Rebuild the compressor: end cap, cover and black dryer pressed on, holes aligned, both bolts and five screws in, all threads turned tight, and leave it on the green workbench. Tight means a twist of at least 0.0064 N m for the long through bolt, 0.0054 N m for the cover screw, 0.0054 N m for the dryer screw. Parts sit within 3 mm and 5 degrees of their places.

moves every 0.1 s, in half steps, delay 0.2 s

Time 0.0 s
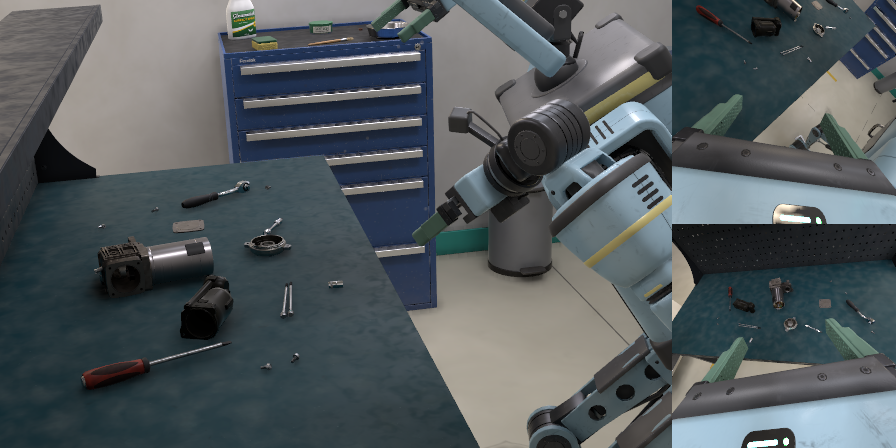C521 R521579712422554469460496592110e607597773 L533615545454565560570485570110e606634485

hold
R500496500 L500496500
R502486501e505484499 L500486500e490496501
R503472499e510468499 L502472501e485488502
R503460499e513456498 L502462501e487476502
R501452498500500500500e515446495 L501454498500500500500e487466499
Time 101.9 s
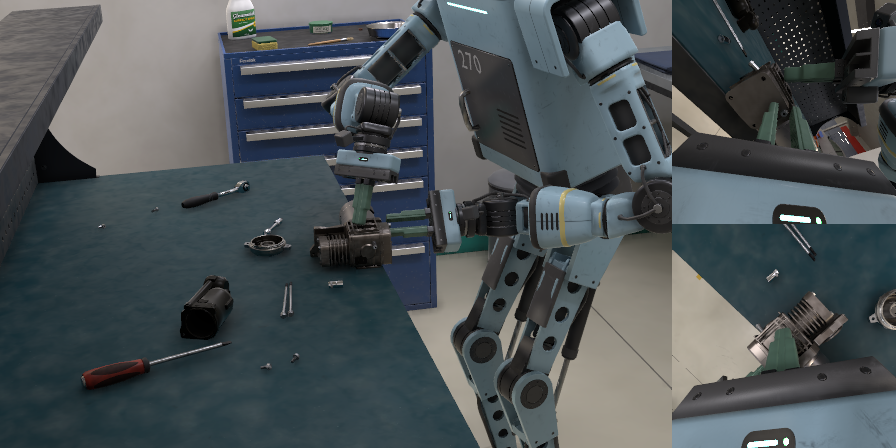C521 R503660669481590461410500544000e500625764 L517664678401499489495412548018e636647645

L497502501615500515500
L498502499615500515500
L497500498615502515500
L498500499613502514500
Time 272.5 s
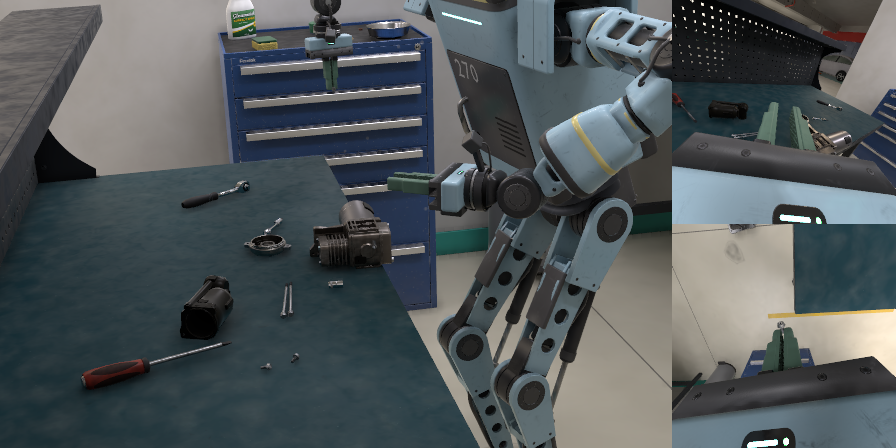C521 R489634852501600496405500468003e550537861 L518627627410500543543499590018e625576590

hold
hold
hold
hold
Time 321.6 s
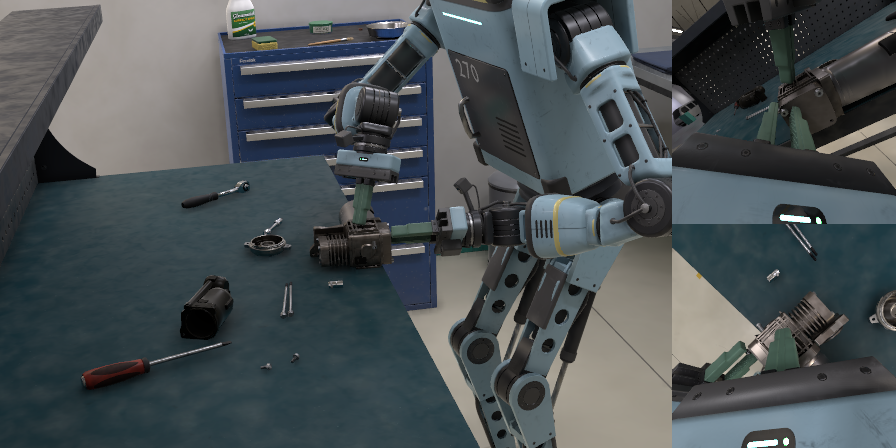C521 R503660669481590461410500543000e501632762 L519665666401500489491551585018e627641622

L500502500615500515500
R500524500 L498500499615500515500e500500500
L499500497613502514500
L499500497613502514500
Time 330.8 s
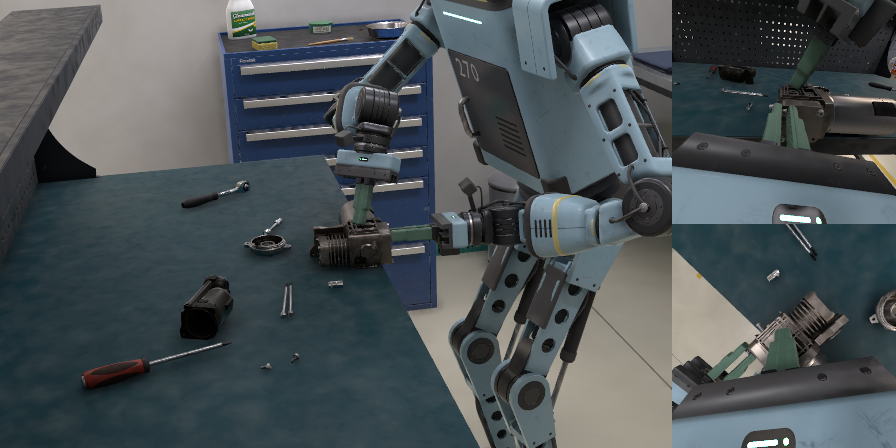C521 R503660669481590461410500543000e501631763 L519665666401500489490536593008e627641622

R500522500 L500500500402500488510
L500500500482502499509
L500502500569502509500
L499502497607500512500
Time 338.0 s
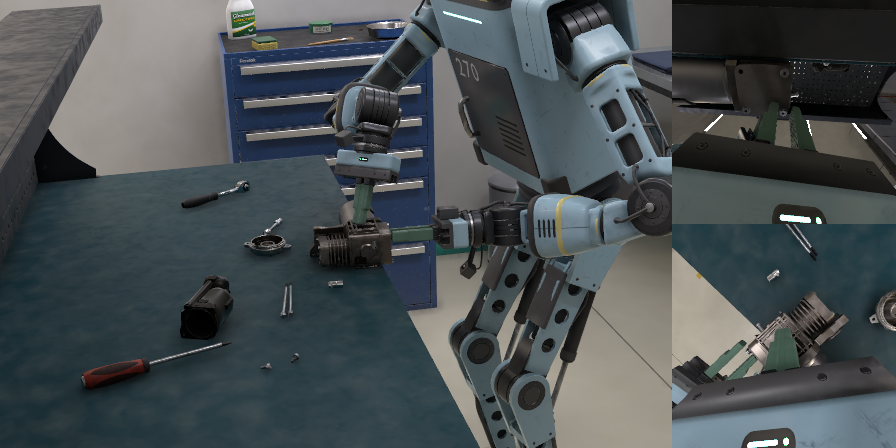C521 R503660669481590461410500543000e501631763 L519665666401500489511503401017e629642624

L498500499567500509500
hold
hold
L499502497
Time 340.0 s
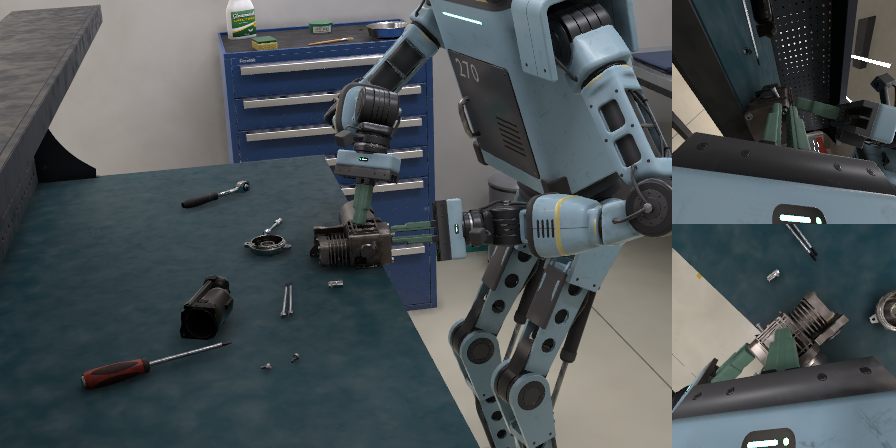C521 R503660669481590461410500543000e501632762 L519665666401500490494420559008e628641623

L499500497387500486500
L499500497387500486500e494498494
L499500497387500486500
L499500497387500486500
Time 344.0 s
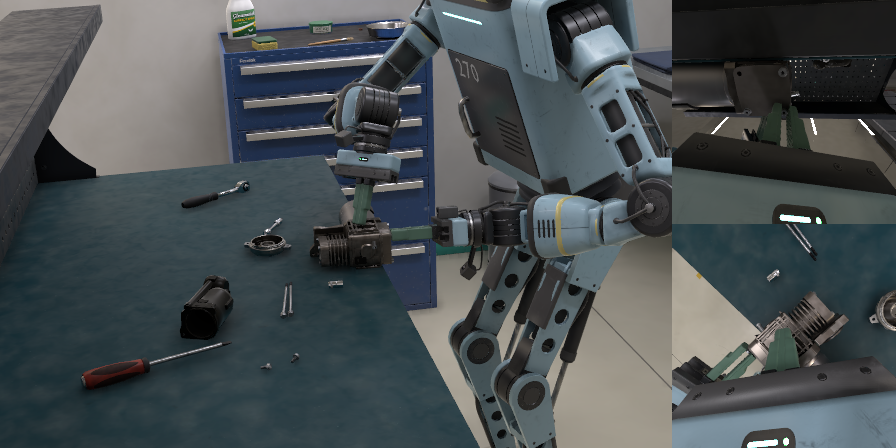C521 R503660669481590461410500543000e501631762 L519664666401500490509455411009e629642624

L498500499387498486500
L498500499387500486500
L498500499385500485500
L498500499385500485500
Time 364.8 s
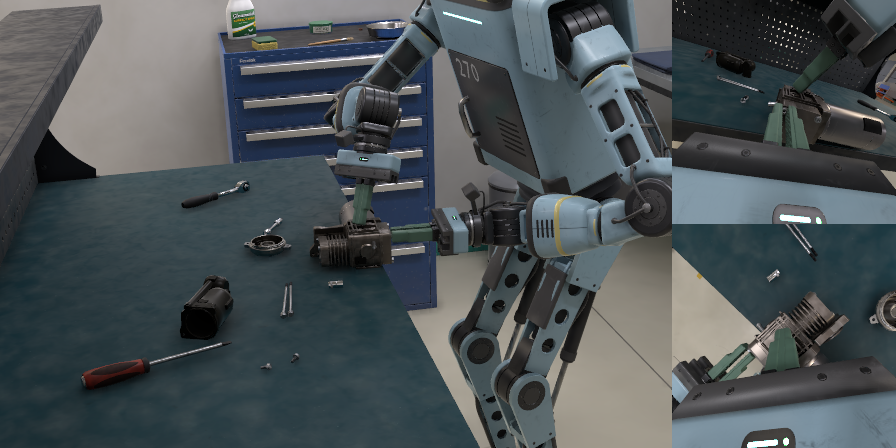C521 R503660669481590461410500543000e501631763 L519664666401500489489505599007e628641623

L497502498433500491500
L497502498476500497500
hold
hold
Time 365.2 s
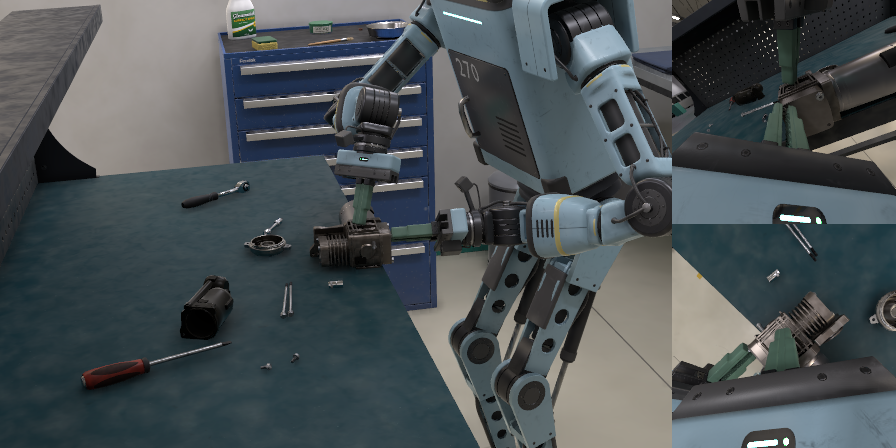C521 R503660669481590461410500543000e501631763 L519664666401500490492562578007e628641622

L498502499455498494500
L498500499416498489500e495502497
L498500499438498491500
L498500499477500496500
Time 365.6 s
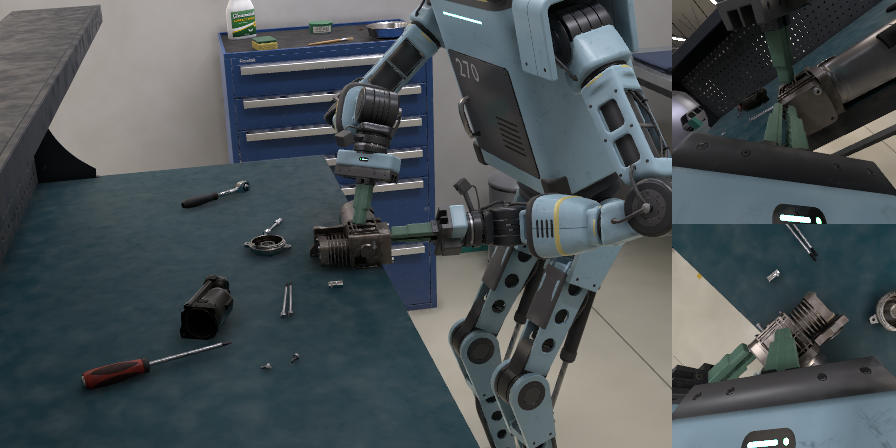C521 R503660669481590461410500543000e501632763 L519664666401499489494584554007e627641622

hold
hold
L498502499549500508511
L497502501597500514500
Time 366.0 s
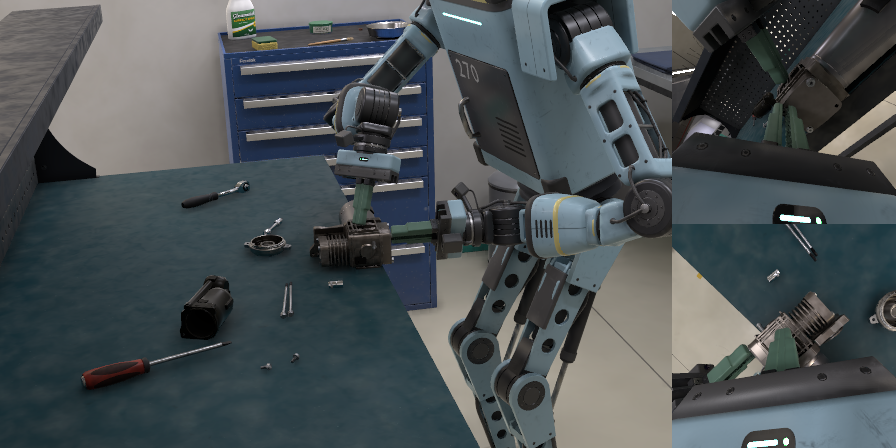C521 R503660669481590461410500543000e501632763 L519664666401500489495589545007e627641622

L497502501613502514500e499500502
L498500499615502515500
L499500497615500515500
L498502499613500514500
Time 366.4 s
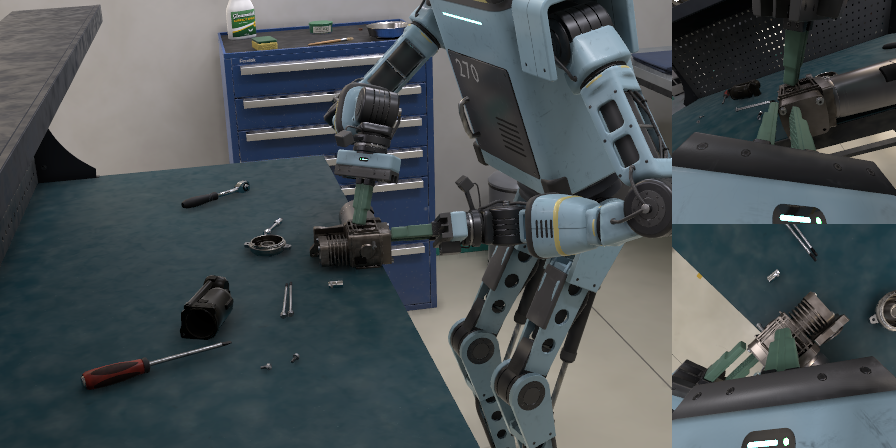C521 R503660669481590461410500543000e501632763 L519664666401500490490530595018e628641622

L498502499613500514500e499500502
L498502499615500515500
L498500499615500515500
R499524502 L500502500615500515500e500502500
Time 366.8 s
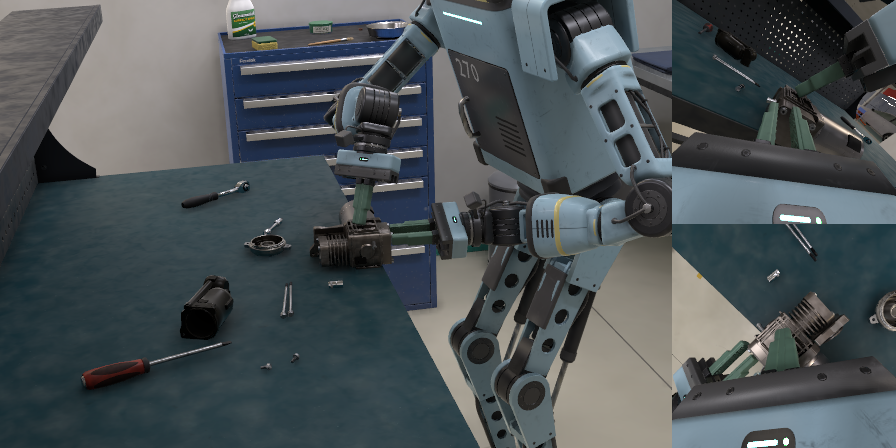C521 R503660669481590461410500543000e501631763 L519664666401500489491446584018e628642623

L500502500615500515500
L499502497613500514500
L499500497613500514500
R499522502 L498500499615500515500e500500500
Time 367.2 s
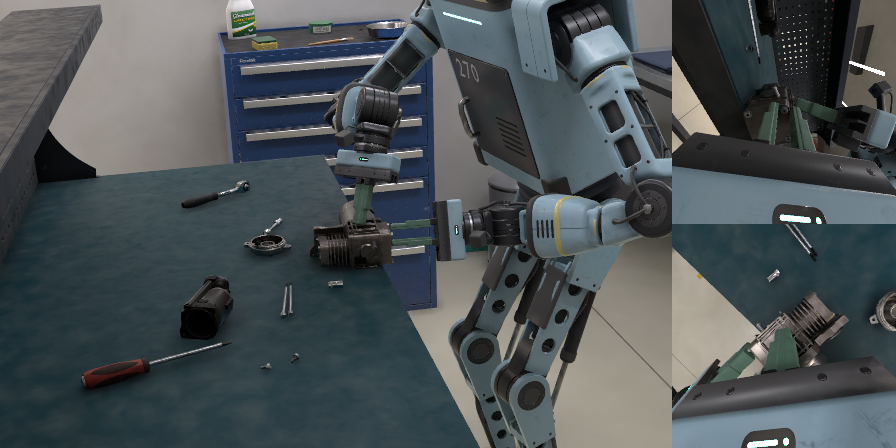C521 R503660669481590461410500543000e501632763 L519664666401500489499401513018e629642624

L498500499614500517500
L498502499612502516500
L498502499615502515500
L498500499615500515500
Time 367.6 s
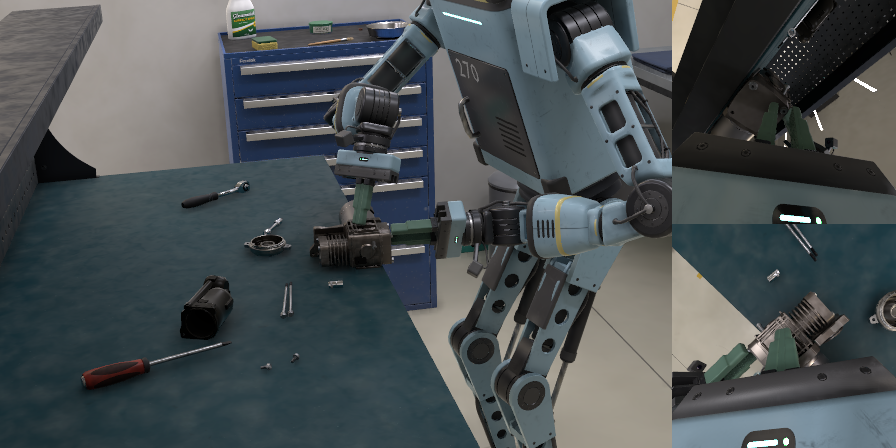C521 R503660669481590461410500543000e501632763 L519664666401499489508426433018e629642624

L498500499615500515500e498500499
L498502499613502514500
L499502497613502514500
L501502498607500512500
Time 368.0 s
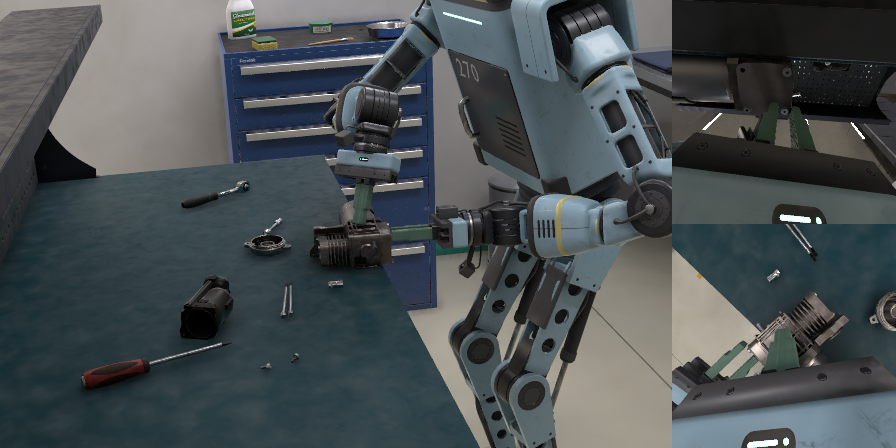C521 R503660669481590461410500543000e501632763 L519664666401499489511504401018e629642624

L498500499567500509500
hold
L498502499503500499500
hold
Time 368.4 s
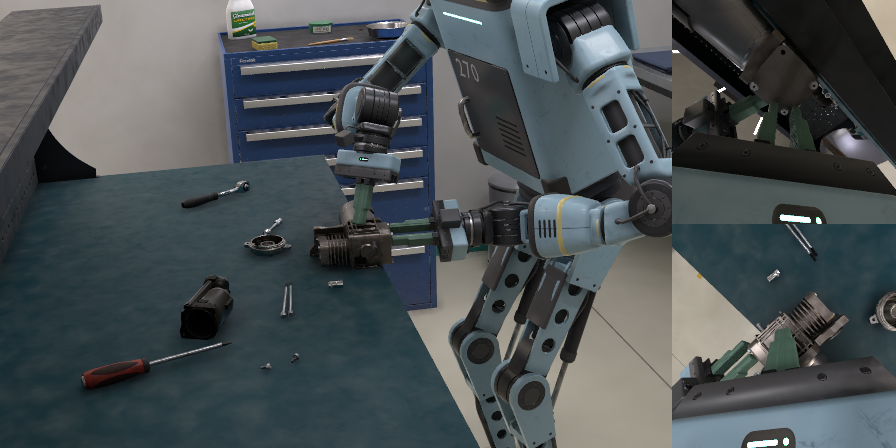C521 R503660669481590461410500543000e501632763 L519664666401499489509553416018e630642625

L498500499500500500500
hold
L499502497491500499482
L499502497450500494500e495496492
L501500498409500488500
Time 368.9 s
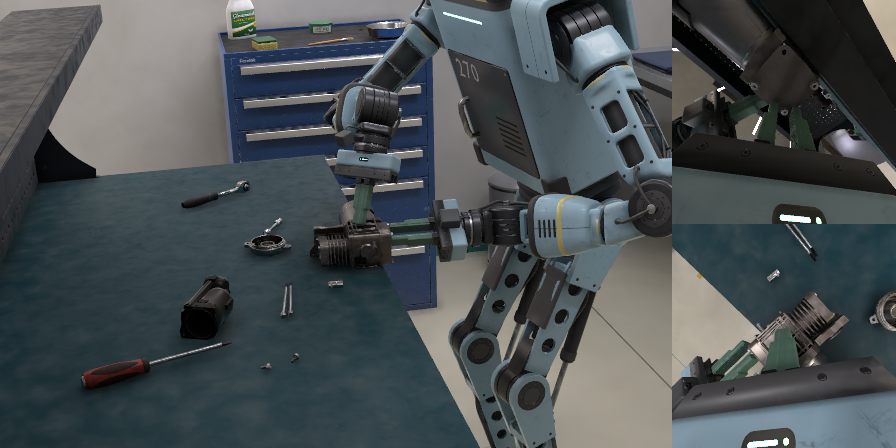C521 R503660669481590461410500543000e501632763 L519664666401500489509552415018e630642625

L499500497390500485500
L498500499387500486500
L500500500387498486500
L500500500385498485500e496500495
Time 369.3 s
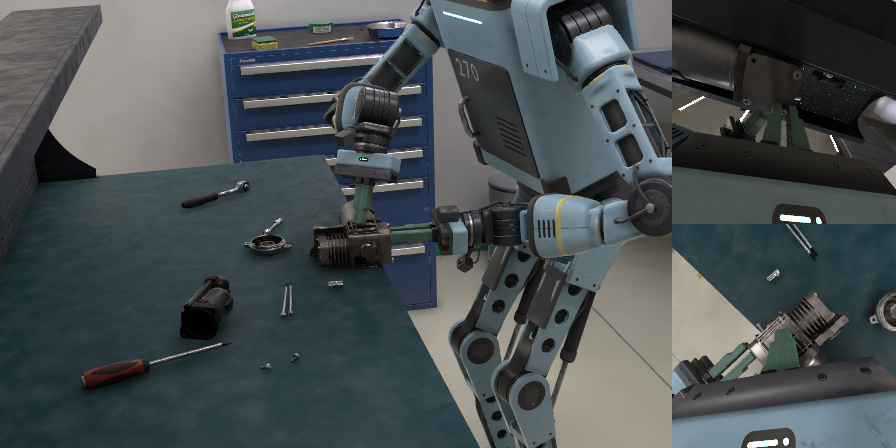C521 R503660669481590461410500543000e501631763 L519665666401500490510497401008e629642624

L500500500385500485500
L500500500387500486500
L500500500387500486500
L498500499386500483500
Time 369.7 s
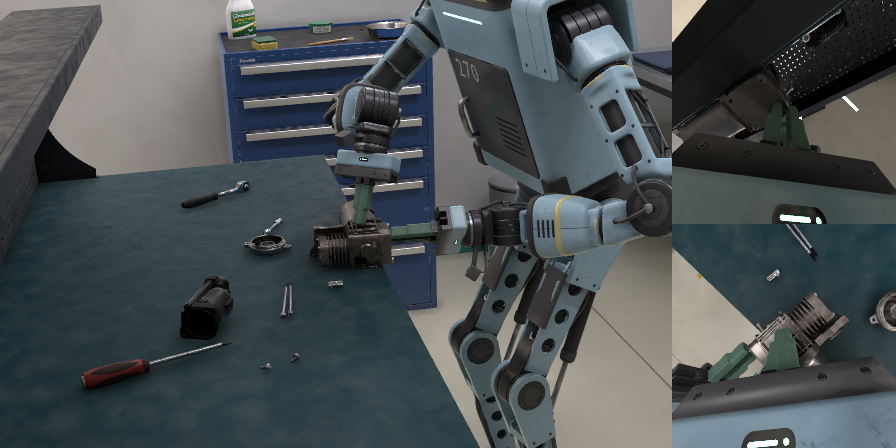C521 R503660669481590461410500543000e501632763 L519664666401500490507422438009e629642624

L498500499385498485500e496498495
L499500497384498487500
L499500497384500487500
L498500499385500485500
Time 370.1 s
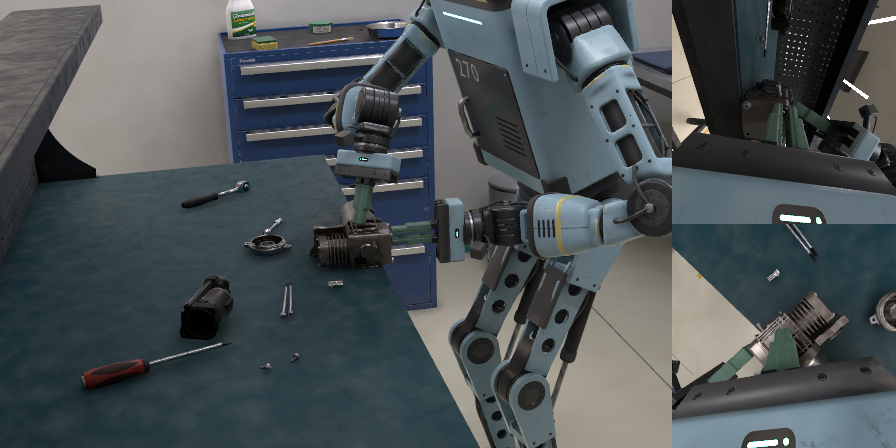C521 R503660669481590461410500543000e501631763 L519665666401500489497405530007e628641623

L498500499385500485500
L498502499385500485500e494500494
L498502499385500485500
L498500499385500485500
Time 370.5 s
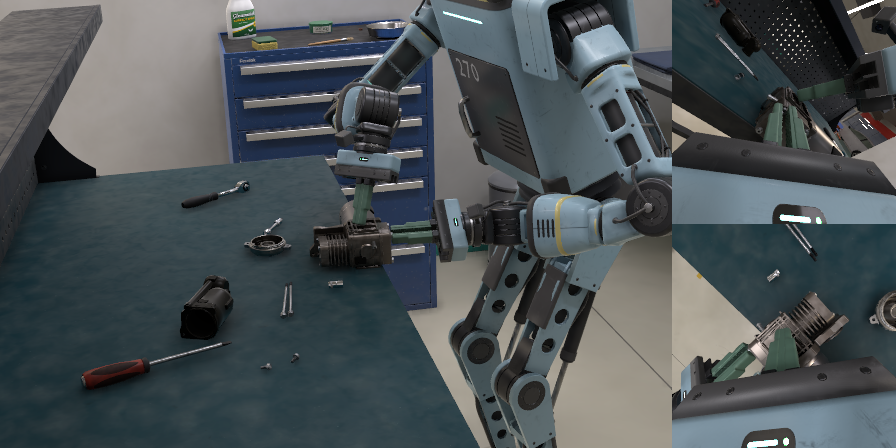C521 R503660669481590461410500543000e501631763 L519664666401500490490462592007e628641623

L498500499385500485500
L498502499393500488500
L498502499434498493500
L498502499476498497500
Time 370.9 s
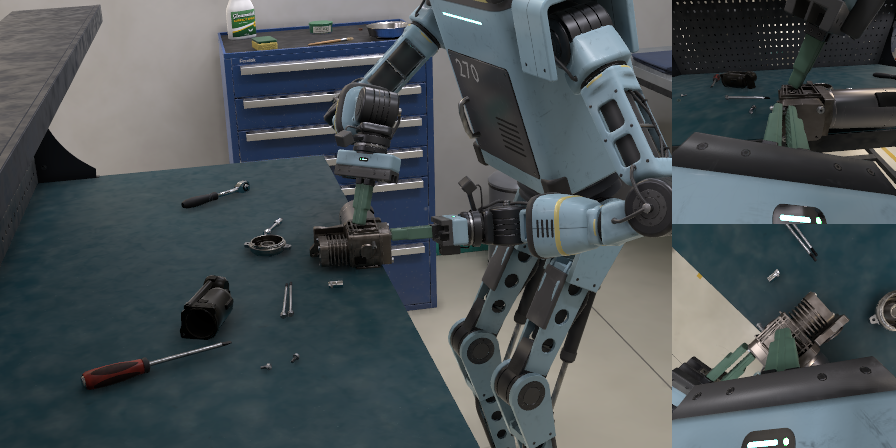C521 R503660669481590461410500543000e501632763 L519664666401500490491545589007e628641622

hold
hold
L498502499454500491500e493496491
L497502498413500485500
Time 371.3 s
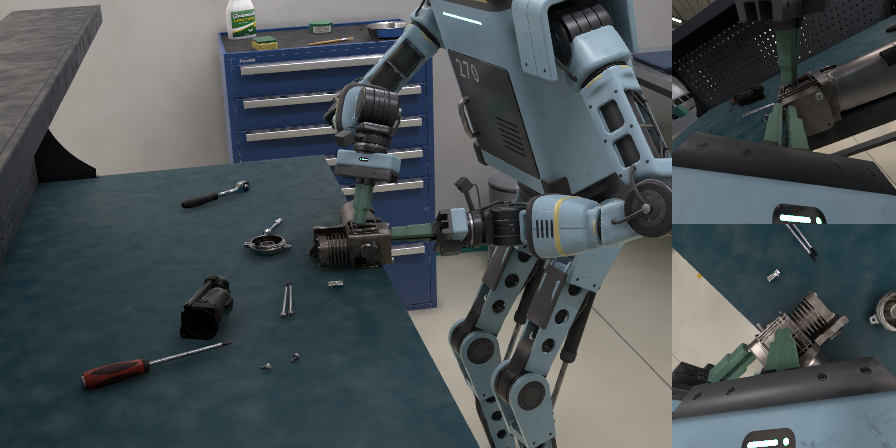C521 R503660669481590461410500543000e501632763 L519664666401499489491562578007e628642623

L497500498435502492500
L498502499476500497500
hold
hold
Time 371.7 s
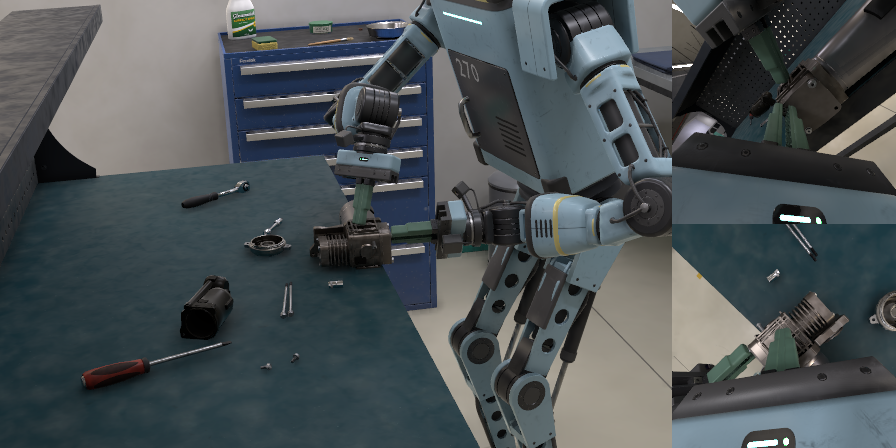C521 R503660669481590461410500543000e501632763 L519664666401500490495589545006e627641621

L498502499501500498511
hold
hold
L498500499
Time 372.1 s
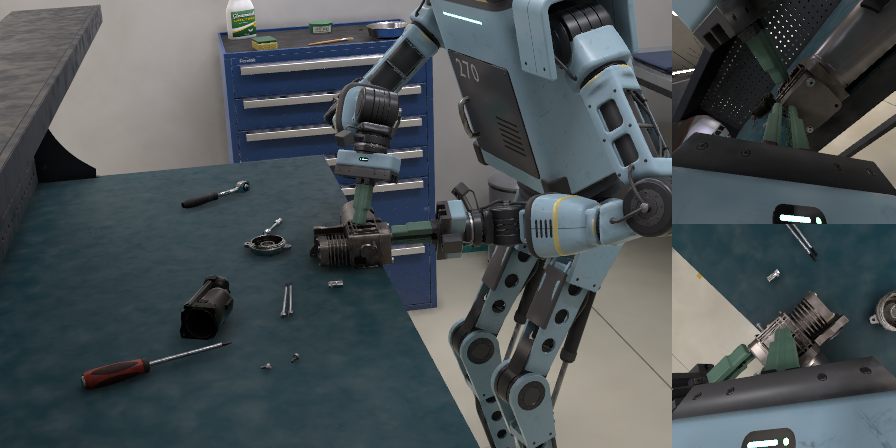C521 R503660669481590461410500543000e501632763 L519664666401501489496589545017e627641622

hold
hold
R494482506505498499540 L523500500500502500500
R483448513507492500500 L546498497505504499500
R453446523509476501500 L536486475525512497500
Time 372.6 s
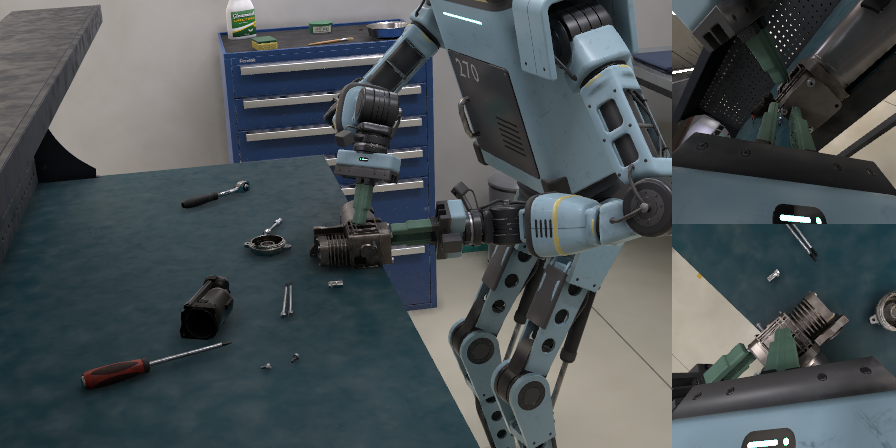C521 R503660669482590462410500543000e501632763 L519664666401501489496589545017e627641622

R427480540515460502500 L513476452544520493500
R419500542515458502500 L495470439551522493500
R429506537513464501500 L488470439551522493500
R437506535513466501500 L488472442549522492500
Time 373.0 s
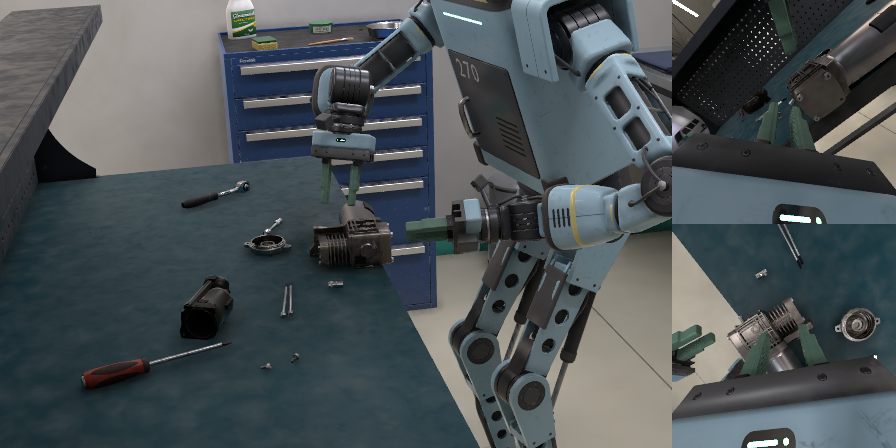C521 R489652677489594467402495519040e492622768 L525660657400506503507574567017e630624607

R444504532511470502500 L489472444546520493500
R449504528511474502500 L490476450541516494500
R449506528511474502500 L489476452540516496500
R450504526509474501500 L491476453540516496500
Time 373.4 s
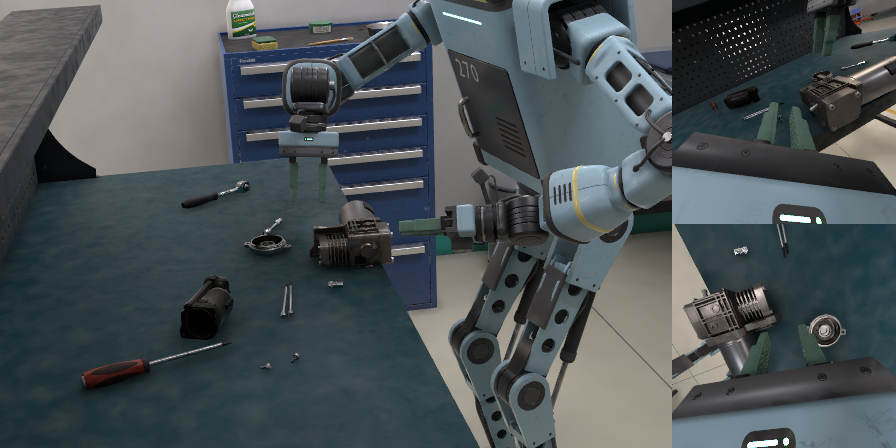C521 R478652683495596472400494498040e488617772 L522654646402508520521549584017e628609597

R450506529509474501500 L491476453539516493500
R450504529511474502500 L490476454539516493500
R451504527511474502500 L490474454541516494500
R447504527511474502500 L492474455538516495500
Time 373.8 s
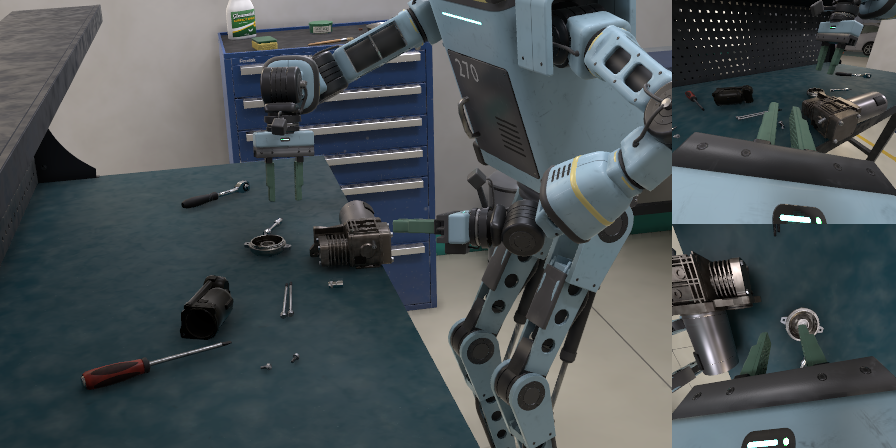C521 R465653690500598479403494475040e484611775 L520648635407504535536519592017e625596592

R429506537513464501500 L496486472525510497500
R410504549517454503500 L499496490
R400504554520450502500
R404504552520450502500 L499500502500500500500
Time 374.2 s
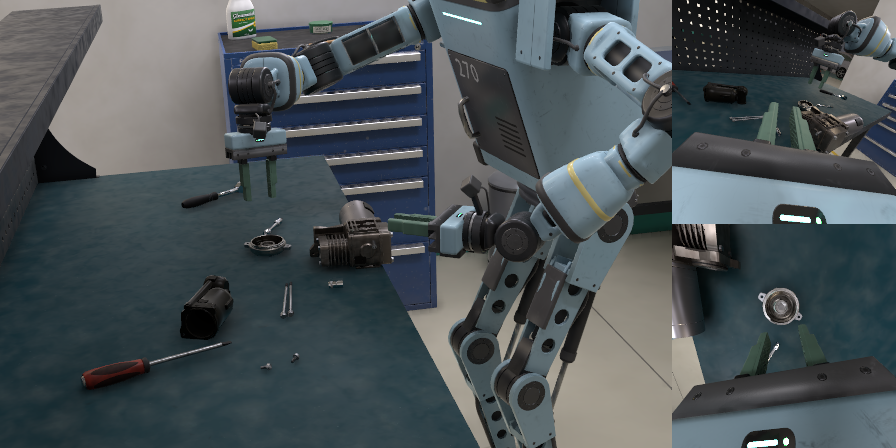C521 R453654697503599487412496453040e483607774 L519645628410500543543500590017e624593591

R437502535512466503500
hold
hold
hold
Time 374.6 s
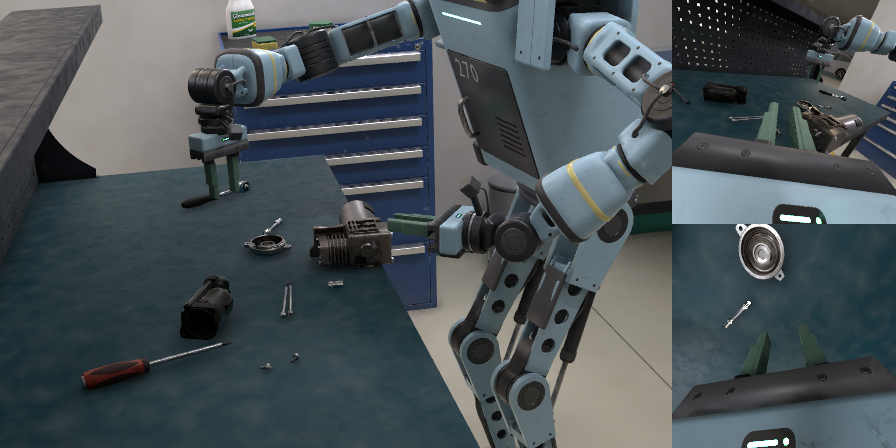C521 R437654706503600499429501429040e481598768 L518645628410500543543500590017e624593591

R500502500
hold
hold
R498502499
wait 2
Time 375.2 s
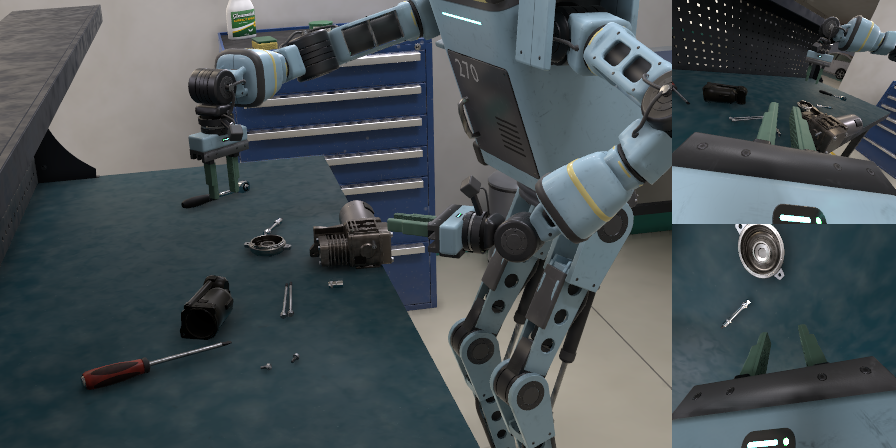C521 R437655706503600499429501430040e481599768 L518645629410500543543500590017e624593591

hold
B501501502
B504505507
B508510515
B513516524
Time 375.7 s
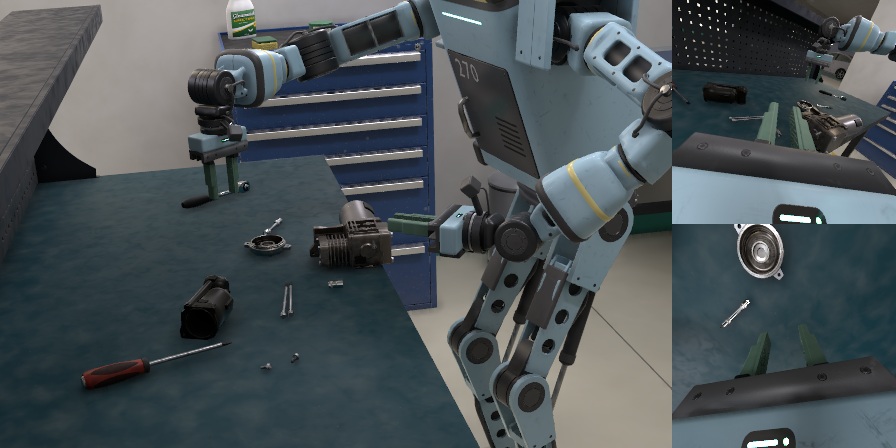C521 R436655706503600499429501429040e481599768 L519645628410500543543500590017e624593591

B518522533
B521526540
R501502498 B523530545
B526533549
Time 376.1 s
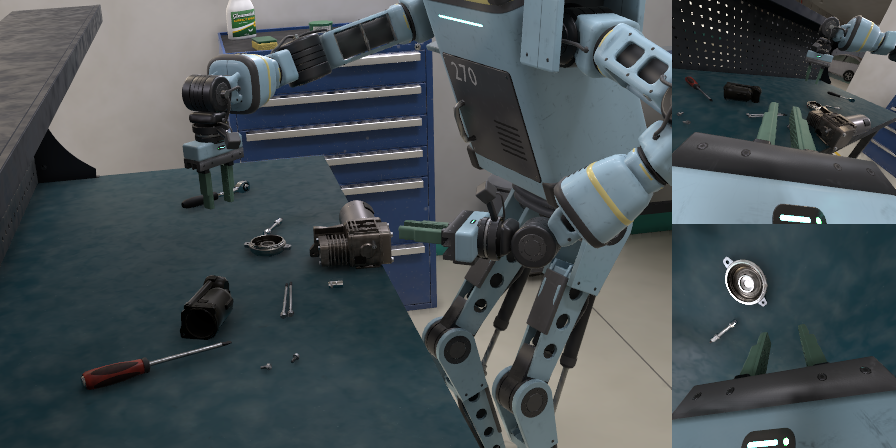C521 R436655683503600499435501424040e475599745 L524645613406500535535500594017e634593584

B528535552
B528536555
B528537555
B527536554
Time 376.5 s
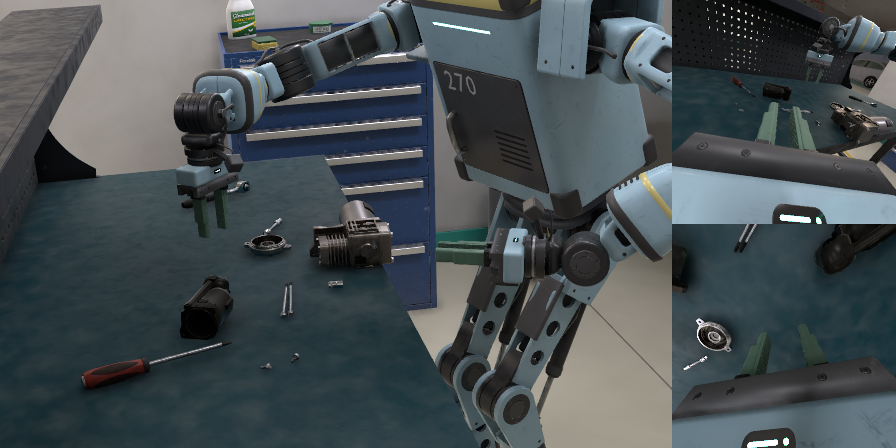C521 R440655642503600499448501415040e469599708 L538645586402500520520500598017e652593574

B526534551
B525532547
B522528542
B519524536
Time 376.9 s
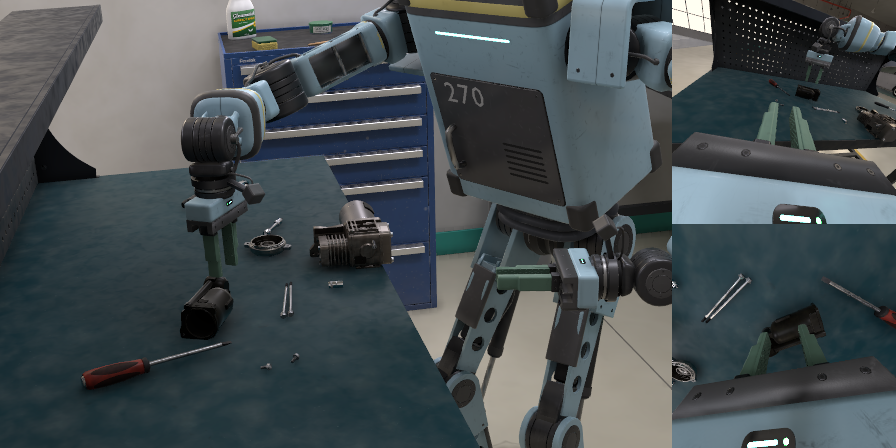C521 R450655604503600500461501408040e468599678 L555645563400500506506500600017e667593568

L501498503 B515519529
B511513521
B506507512
hold
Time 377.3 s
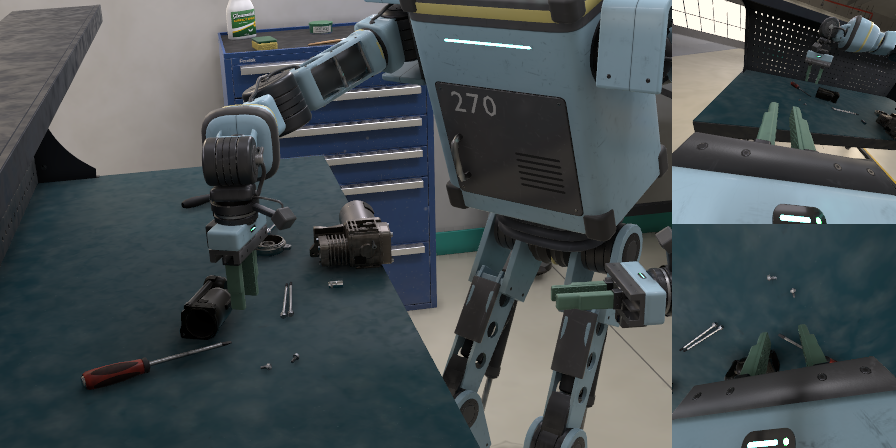C521 R462655575503600500472501404040e471599652 L571645547400500494494500600017e681593565

hold
hold
hold
hold
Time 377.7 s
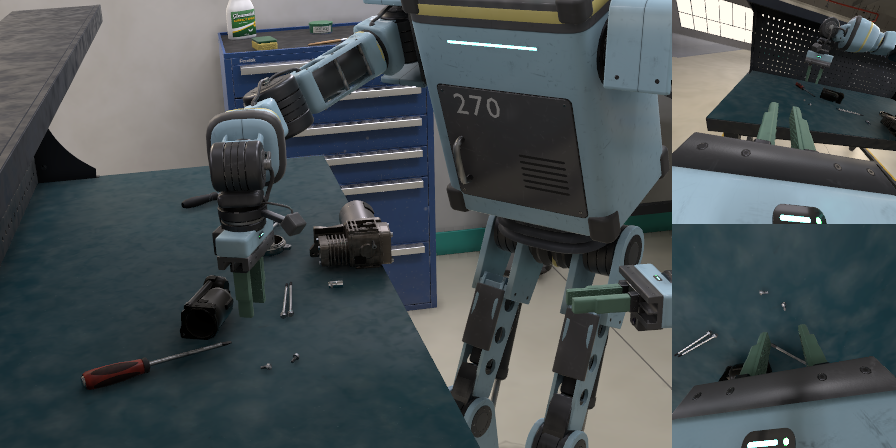C521 R464655571503600500474501404040e472599647 L574645545400500492492500600017e683593565

R505526496
R509548493498500499500
R508538495
R501512498
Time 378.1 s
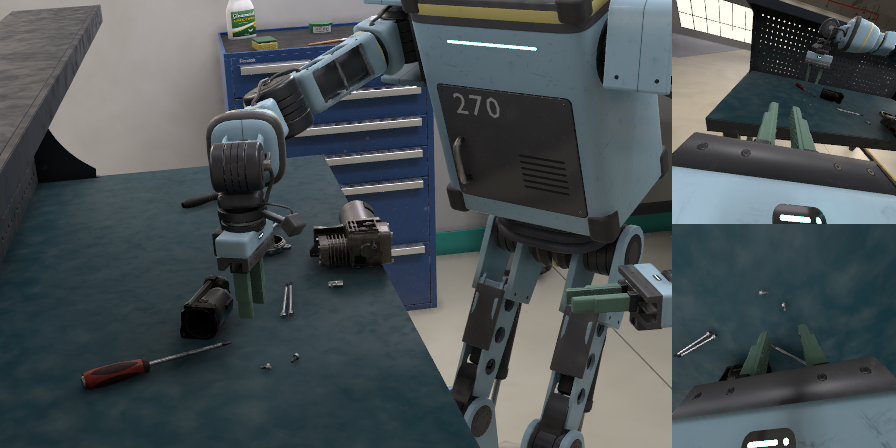C521 R465659570503600500474501404040e474601646 L574645545400500492492500600017e683593565

hold
hold
hold
hold
hold
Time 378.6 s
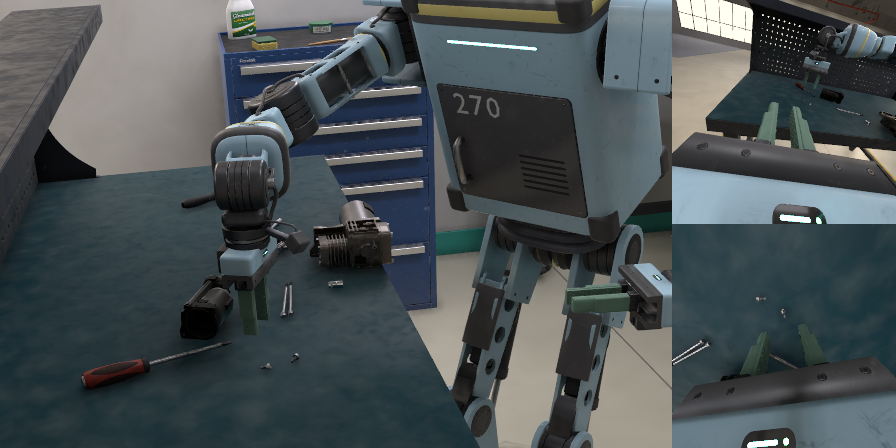C521 R465662570503600499474500404040e474602646 L574645544400500492492500600017e683593565

R501498503
hold
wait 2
R498534499500504500478
R498564499499508502500
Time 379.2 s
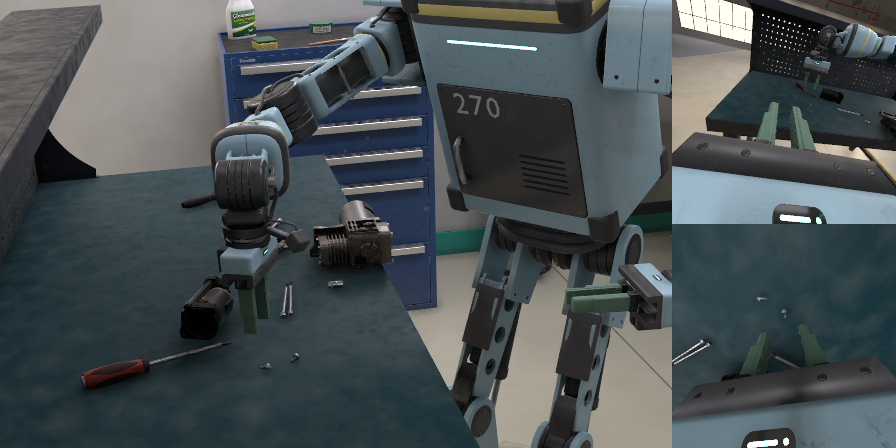C521 R465662570503600499474500404040e473602647 L574645544400500492492500600017e683593565

R500570500
R499552497498502499500
R498530499
hold
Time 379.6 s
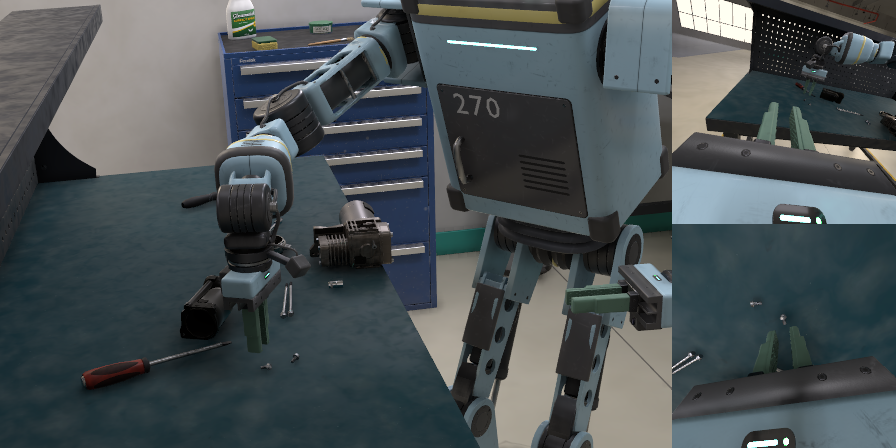C521 R465674570503600499470500405018e478607645 L574645544400500492492500600017e683593565

R500500500
hold
hold
R500504500
R500508500
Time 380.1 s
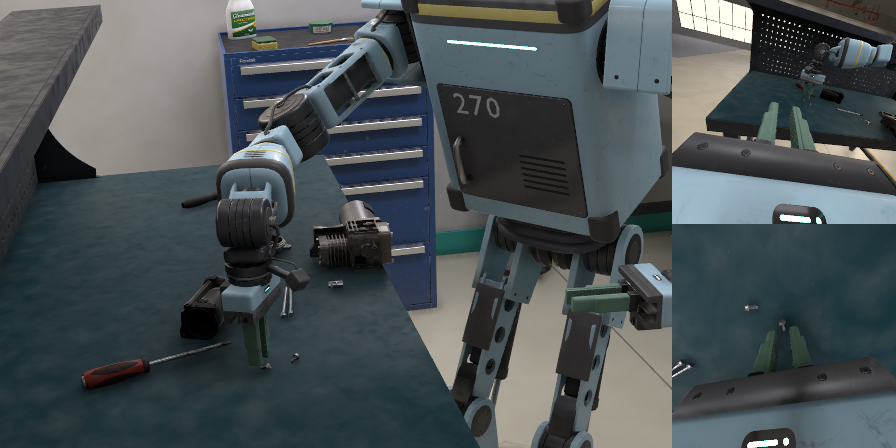C521 R465676570504600499470500405018e478607645 L574645544400500492492500600017e683593565

R500510500
R500508500
R500508500
R500508500
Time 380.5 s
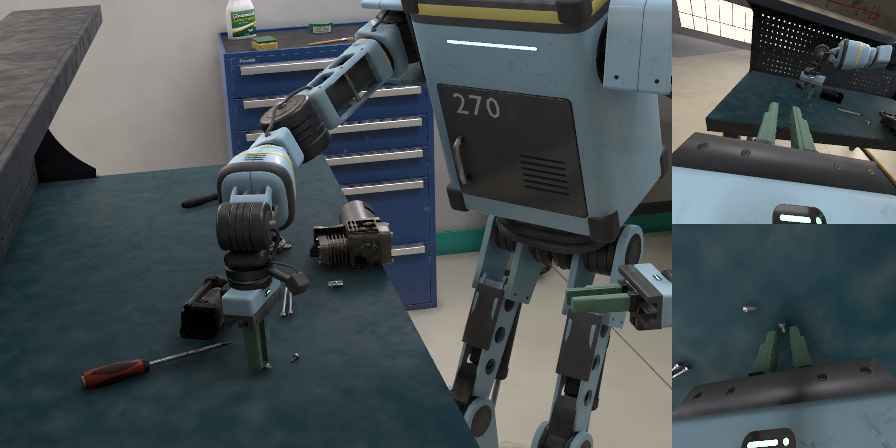C521 R465678570504600499470500405018e479608645 L574645544400500492492500600017e683593565

R500508500
R500508500
R500510500501502503500
R500500500500500500500
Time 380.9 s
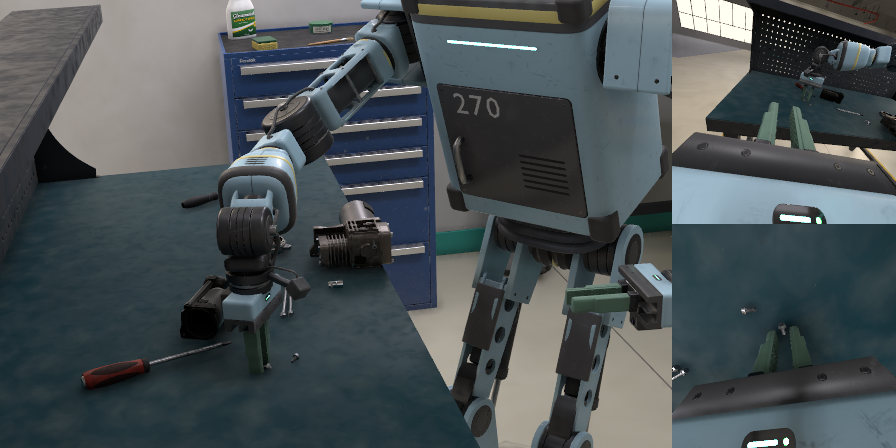C521 R465680570504600499469500405018e480608644 L574645544400500492492500600017e683593565

hold
R500500500
hold
hold
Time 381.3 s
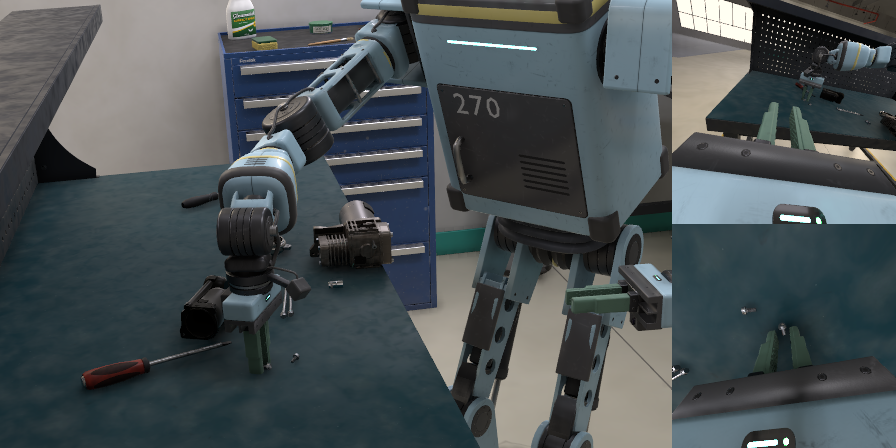C521 R465680570504600499469500405018e480608644 L574645544400500492492500600017e683593565

hold
R497498501502502501500
R496498500
hold
hold
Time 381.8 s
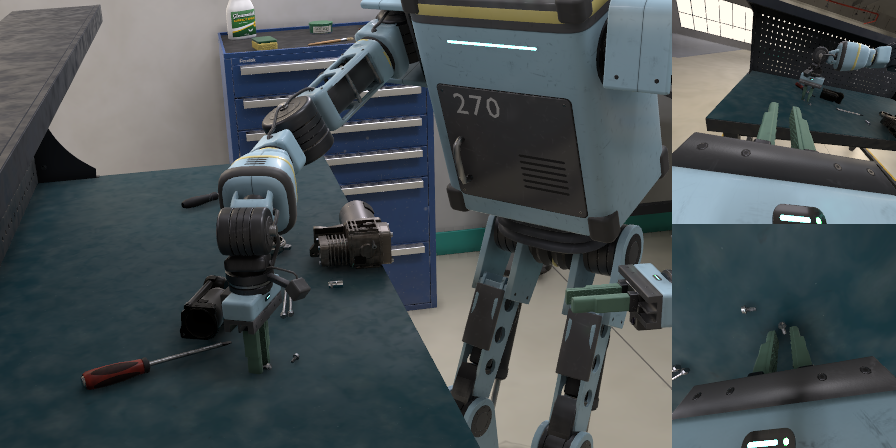C521 R464679570503600499469500405018e480608644 L574645544400500492492500600017e683593565

R500500500500500500482
hold
hold
hold
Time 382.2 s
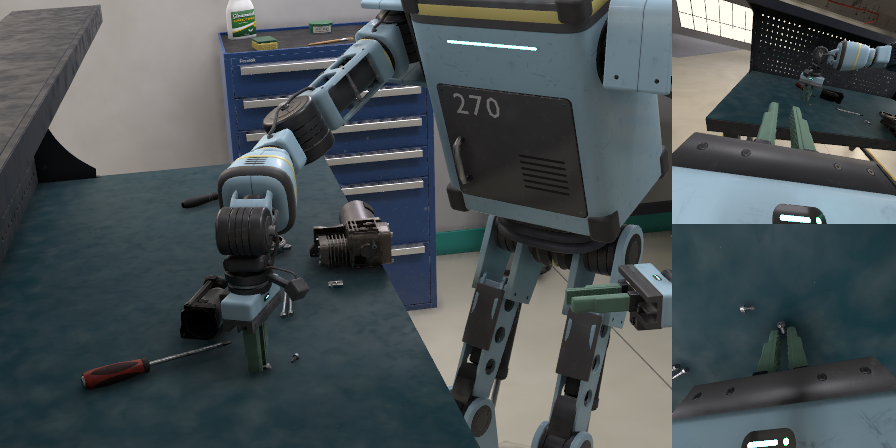C521 R464679570503600499469500405003e480608644 L574645544400500492492500600017e683593565

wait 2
R500472500499498502500
R501444498
R500428500498498499500
R502424501
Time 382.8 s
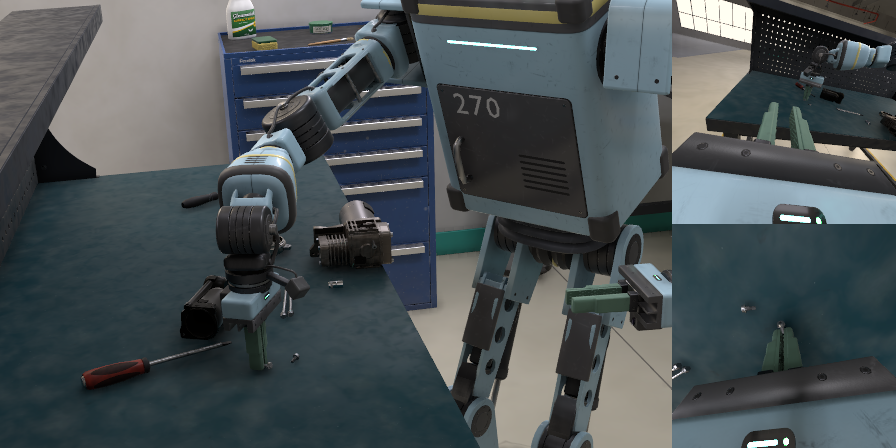C521 R464675570502600499470500405003e477606645 L574645544400500492492500600017e683593565

R499418502
R500420500
R502452501
R502486501
